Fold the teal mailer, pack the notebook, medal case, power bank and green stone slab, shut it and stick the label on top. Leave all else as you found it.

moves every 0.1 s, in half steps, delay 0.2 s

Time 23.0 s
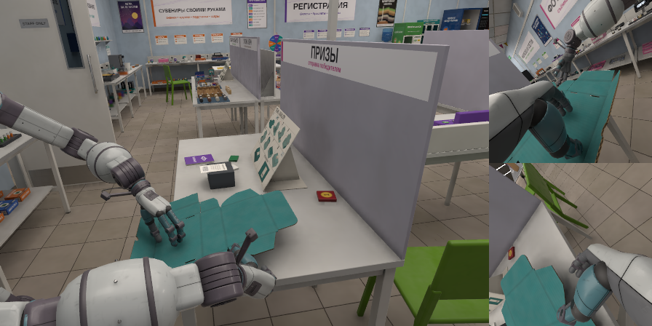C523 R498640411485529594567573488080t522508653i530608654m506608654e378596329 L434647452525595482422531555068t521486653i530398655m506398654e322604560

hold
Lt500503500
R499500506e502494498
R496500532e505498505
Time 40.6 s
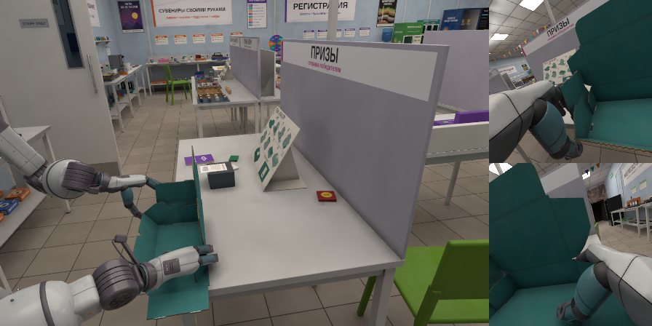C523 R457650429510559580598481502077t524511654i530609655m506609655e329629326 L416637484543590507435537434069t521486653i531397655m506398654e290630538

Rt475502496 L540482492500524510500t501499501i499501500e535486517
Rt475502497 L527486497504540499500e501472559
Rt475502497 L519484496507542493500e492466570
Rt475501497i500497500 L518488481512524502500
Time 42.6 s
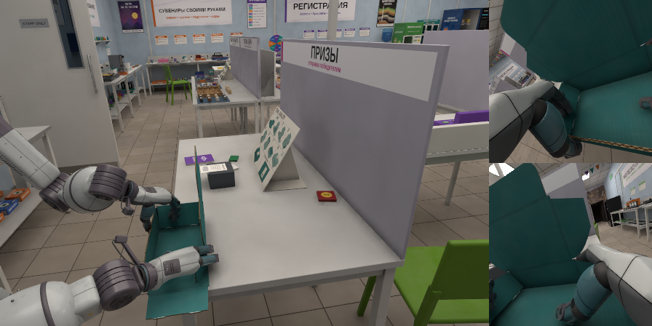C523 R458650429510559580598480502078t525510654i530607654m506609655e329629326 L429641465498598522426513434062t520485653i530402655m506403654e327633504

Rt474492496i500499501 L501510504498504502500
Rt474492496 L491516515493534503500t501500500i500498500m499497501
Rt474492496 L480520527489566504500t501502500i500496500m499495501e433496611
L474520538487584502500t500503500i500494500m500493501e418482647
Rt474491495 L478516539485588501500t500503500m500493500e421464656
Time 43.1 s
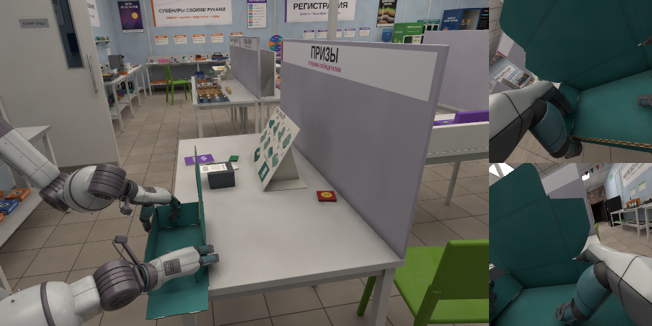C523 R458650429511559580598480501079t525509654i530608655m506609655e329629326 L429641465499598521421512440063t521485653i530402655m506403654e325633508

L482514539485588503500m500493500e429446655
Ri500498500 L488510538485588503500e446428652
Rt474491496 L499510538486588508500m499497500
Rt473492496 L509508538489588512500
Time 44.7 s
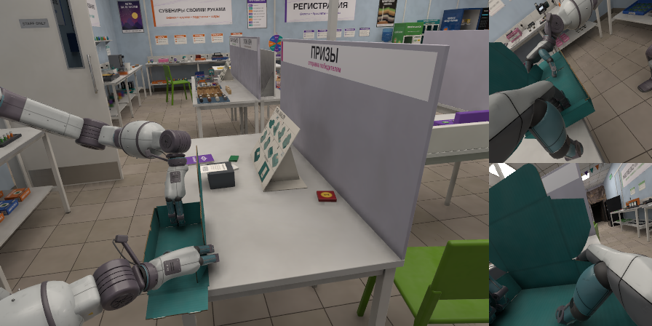C523 R458650429511559580598481501080t524508653i529608654m506609655e329629327 L437644485497598519483481597073t521489653i530395655m505395655e341593557

Lt503483500i500504500m500499500
Rt470496494i501498500 Lt501484502i501510501m500499500
Rt471496494 Lt503476498i500500499
Rt471496495 Lt504473494i500498500m500511500
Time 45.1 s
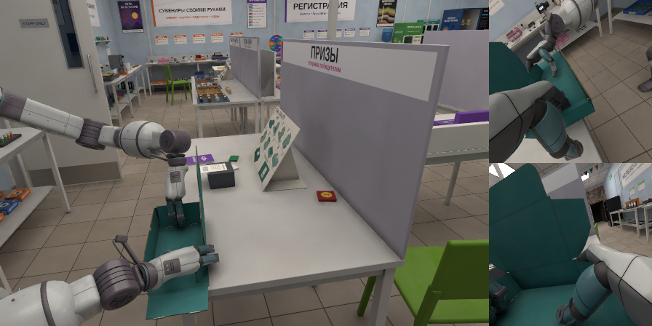C523 R458650429511559580598481501081t524508653i529609655m506609655e328630327 L437644485497598519482481596064t522480654i530397655m506395655e341593557

Rt472498495 Lt504473492i500510499m499507502
Ri500498500 Lt504474489i501507501m499514497
Rt473498496i500498501 Lt504476487i501504501m500514497
Rt474499496 Lt504477485
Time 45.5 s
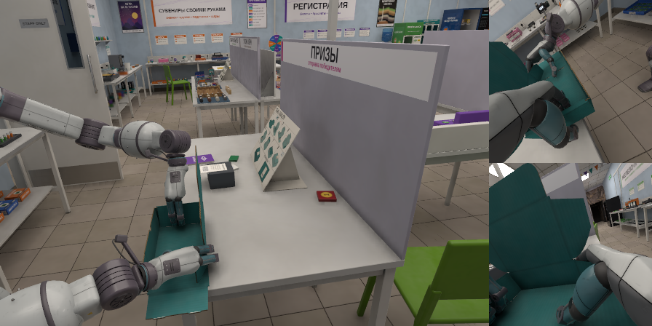C523 R458650429511558580598481501080t524508652i530609654m506609655e328630327 L437644485497598519482481596032t526452649i530400655m506399656e341593557

Lt504478485m501508499
Rt475499496i501497500 Lt503478484m501506499
Rt476499496 Lt502479484
Rt477500497
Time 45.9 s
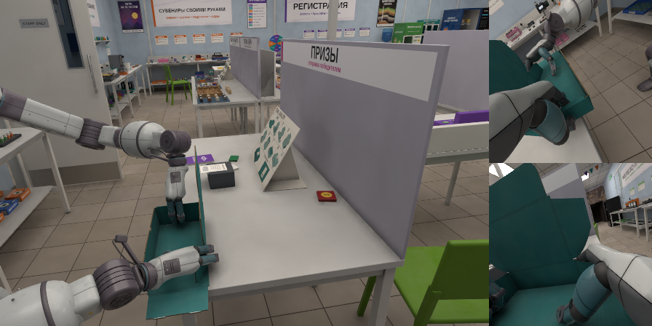C523 R458650429511559580598480501080t524508652i530609655m506609655e328629327 L436645487497598519482480596010t529436641i531403656m506408654e341593557

Rt477501497 Lm500507499
Rt478502498
Rt478502498 L507496487510500502500
Ri500497501 L507494483522502504500
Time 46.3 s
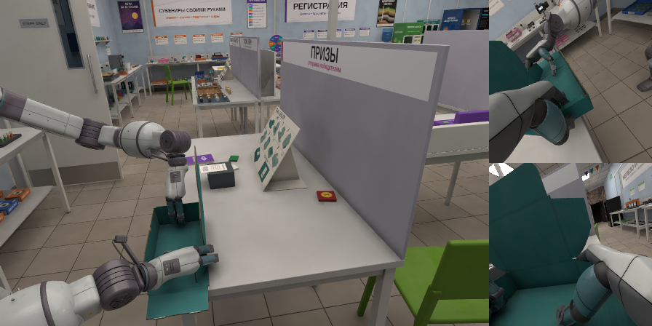C523 R457650429511559580598480501080t524508652i530609654m506609655e328629327 L436644487497598519483481597009t529435641i531403656m506408654e341593557

L508494481527502505500
Rt477501498 L508496481527502507500
Ri499495500 L507494483521502506500
Rt476501498 L507496485516500503500
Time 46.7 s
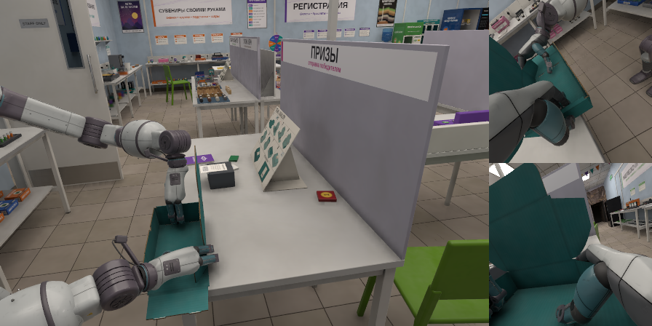C523 R457650429511559580598480501080t525509652i530609655m506609655e329629326 L437644486496595532485468593011t528437641i531404656m506407654e345591555

hold
R498536508
Rt475501497 L506498489
hold
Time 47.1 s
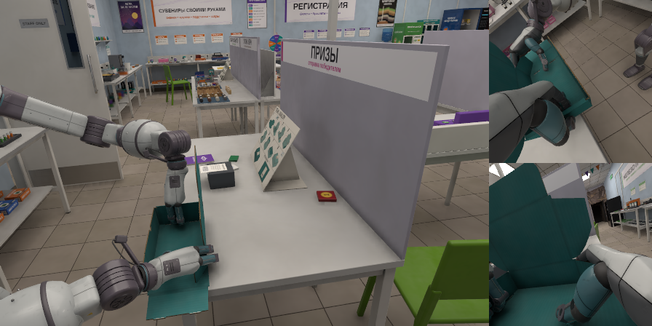C523 R457650429510559580598480502078t525510653i529608655m506609655e329629326 L437643486495592540487460591012t528438642i531403656m506407654e349589553

hold
Rt474500497i501497500 Lt496513502i499489499m500489500
Lt494520506m501488501
Rt474500497 L506500491502498502500t495520506i499489499m501487502
Rt473499497 Lt496521504m501486501
Lt498508501m500488500
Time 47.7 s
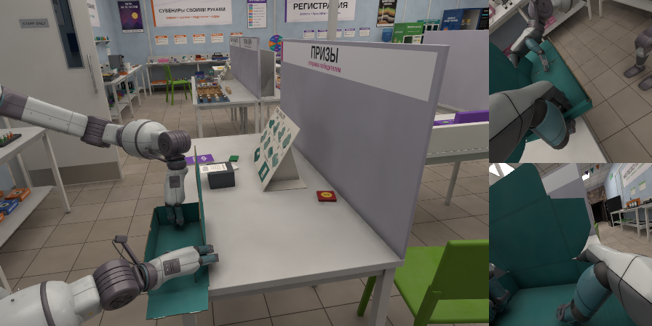C523 R457650429510559580598481502078t524510653i530608654m506609655e329629326 L437642485495592540486460591031t525448644i530395655m506399654e350589552

Lt500500499m499491498
Rt472498496 L504504501t500495499m499499498
Rt471498496i500498501 Lt500496499i500501500m499505499
Rt471497496 Lt500497500i500502500m500506500
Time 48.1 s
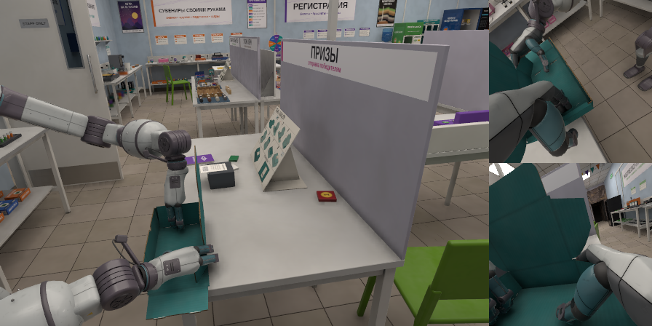C523 R457650429510559580598481502077t524510654i530608654m506609655e329629326 L437642485494591540486459590056t522462648i530389655m506383654e350589552

Rt470497495
Li500502500
Rt470496494 Li500502500m500501500
Rt470496494
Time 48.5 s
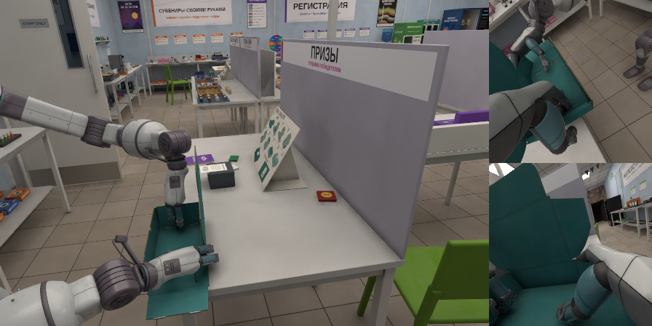C523 R457650429510559580598481502078t524510654i530609655m506609655e329629326 L437642484494591540486459590049t522459647i530390655m506389654e350589552

hold
Rt470496495
Ri499497500 Li500500501
L502502502
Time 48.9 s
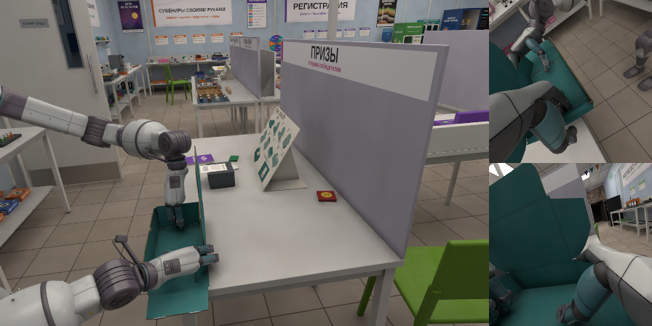C523 R458650429511559580598481501079t523509653i530608655m506609655e329629327 L437642485494591540486459590048t522458647i530391654m506390654e350589552

hold
Rt471496495i500497500
L504506501i500501499
Li500500499
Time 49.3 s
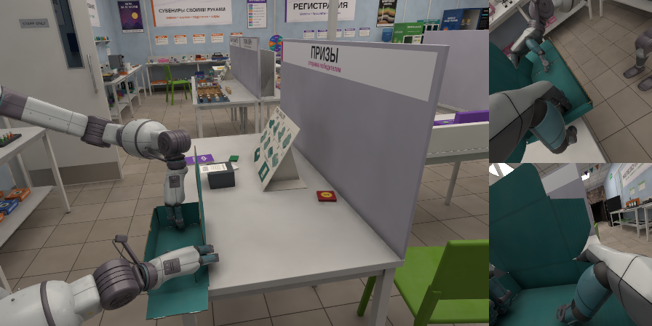C523 R458649429511559580598481501079t523509653i529607655m506609655e329629327 L437642485494591540486459590049t522458647i530390655m506390654e350589552

Ri501498500 L507492504486500499500t499516506i500496500m500504501
Rt472496496 L513468509460500494500m500507501
Ri501499500 L517450516438500492500t500508503i500504500m500501500
L519444518429500490500t500498500i500508500m500500499
L519454528429498490500
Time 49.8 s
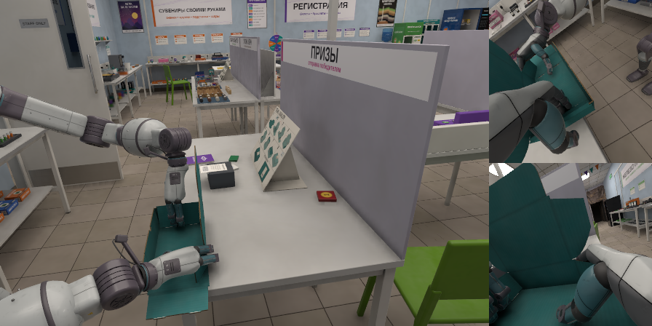C523 R458650429511559580598481501079t523509653i530607655m506609655e329629327 L437640484496595530486470594061t521470652i530386655m506392655e347590554

Rt473495495 L514470545429498490500t500497500i500503500
Ri500499500 L508496551441498490500t500498500i500503500
L505520538464498495500t500497499i500503500m500501500
L503534515486500499500t500497499i500504500m500502500
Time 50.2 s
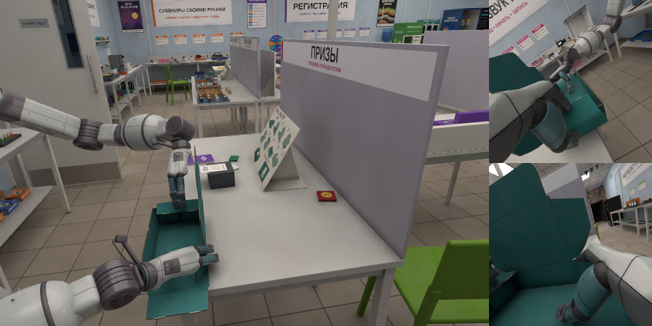C523 R457650429510559580598481501078t523509653i530608654m506609655e329629327 L440629488503598482486518597055t522469653i530394655m506392654e335595560

L504536503t500497499m500503500
Rt473496496 L504540501t500497499i500506500
L504542501t500497500i500508500
Rt473496496 L504540503t500497500m500507501
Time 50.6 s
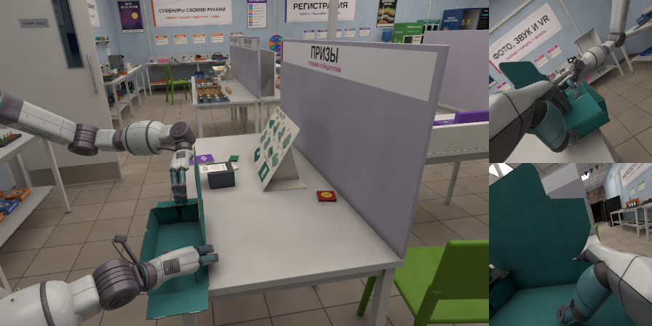C523 R457650429511558580598480501079t523509653i530608654m506609655e328629327 L440631491506593465486536592054t522465652i530392655m506390654e330600559

Lt500497499i500509500
L504516503506500501500t500497499i500508500m500506500
Lt501497499i500509500m500507500
Rt472496496i501498501 Lt501497500
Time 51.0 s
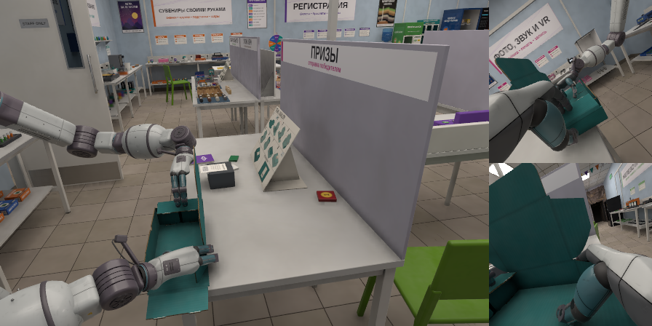C523 R457650429511559580598481501078t524510653i530608654m506609655e329629327 L440635492506593464486536592048t522462651i530395655m506391654e329601558

Lt500497500i500510500m500507500
L504518503t500497499i500511499m500508499
Lt500497499i500512499m500508500
Lt500497499i500512499m500509500
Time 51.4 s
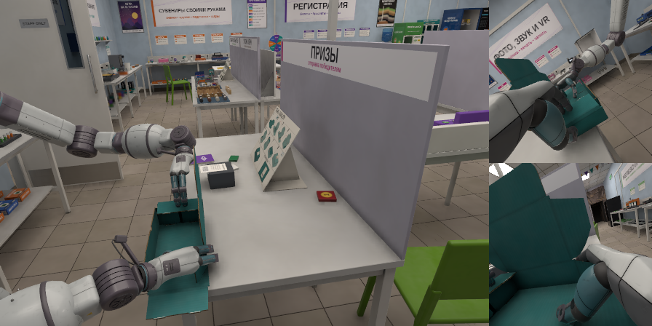C523 R457650429511559580598480501079t524510653i530609655m506609655e329629327 L440634491506593464487536592043t523457650i530396655m506393654e329601558

Rt471495495i500497500 L503524505t500497499i500513499
L503528505t501491498i500513499m500509499
Lt500494499i500511499m500508499
Ri500498500 Lt500499501i500509500m500507500
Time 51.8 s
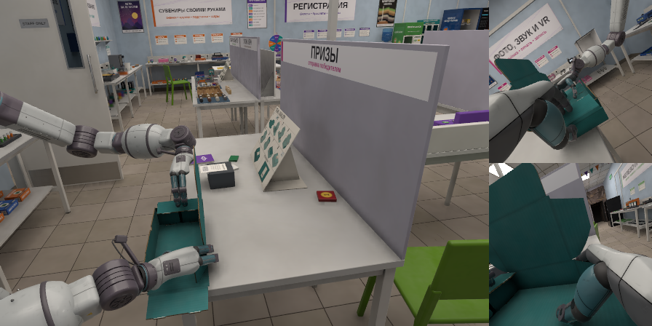C523 R457650429511559580598480501079t524510653i530609655m506609655e329629327 L440634491506593464487536592039t523455649i530398654m506394654e329601558

L503528505t500504501i500507500m500506500
Lt500503501
Ri500497500 Lm500507500
Lt500506501i500508500
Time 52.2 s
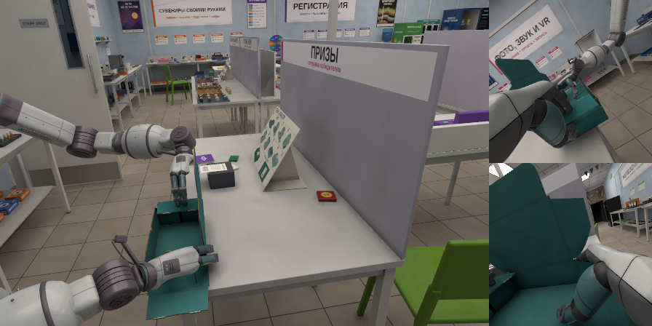C523 R457650429511559580598481501078t523510653i530608655m506609655e329629327 L440634491506593464487537592038t523454650i530397655m506393654e329602558

Lt500504500i500509499m500508499
Lt500502500i500510500
Lt500499499
Ri500498501 Lt500498499i500511499m500509499
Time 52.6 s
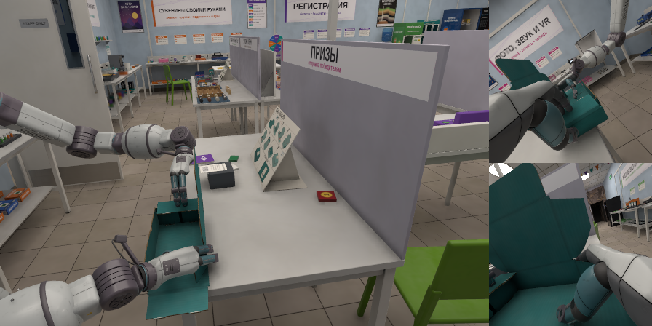C523 R457650429511559580598481501078t523510653i530608654m506609655e329629327 L440635491507593463487537592044t522460651i530397654m506394654e329602558

Ri500499501 L503530505t500497499m500509500
L503534505t500497499i500512499
L503536505t500497500
Rt472496496i500497500 Lt500497499i500513499
Ri500496500 L503536505t500497499i500514499m500510499
Lt500497499
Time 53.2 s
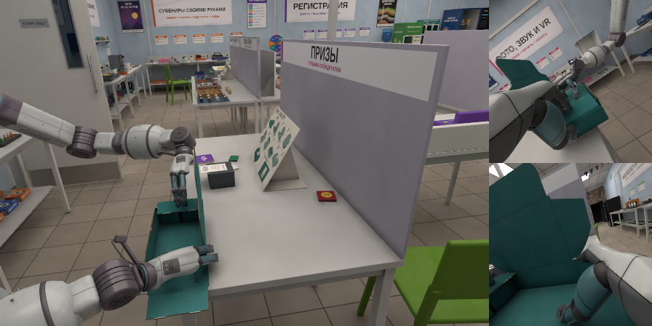C523 R457650429511558580598480501079t523510653i530609655m506609655e328629327 L440635491507592463487538592039t523455650i530398654m506394654e329602557

Lt501491498i500515499
Rt472495495 Lt501490498i500516499
hold
Lt501491497m500511499
Rt473494495 Lt501493497
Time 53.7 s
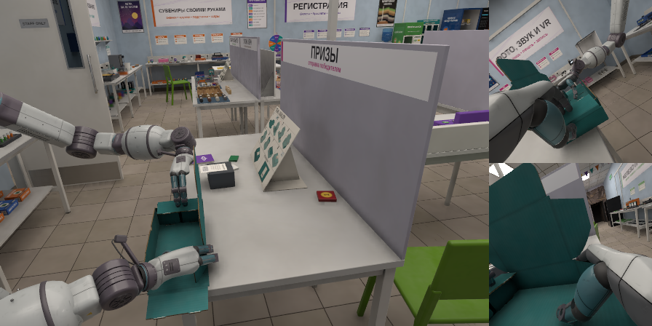C523 R457650429511559580598480501078t523510653i529608655m506609655e329629327 L440635491507592462487538591036t523452649i530397654m506394654e329602557

Ri501497500 Lt500494498i500516499
Lt500495498i500515499
Rt473496496 L504532503t500496499m500510500
L505526495509498504500t500498499i500513499e503494505
